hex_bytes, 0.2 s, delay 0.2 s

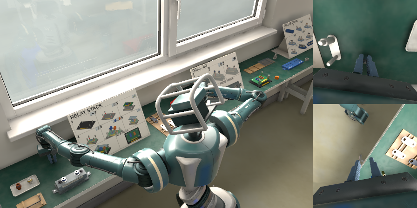R 248 1099 1286, 0 100 1, -99 0 17, 28. L -565 1206 1058, -1 100 0, -90 -1 -43, 12. Base. Camera 1229, 0 61 79, 100 0 0

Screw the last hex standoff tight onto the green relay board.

800800800800800800BF880C8076FD800800800FFF800800800
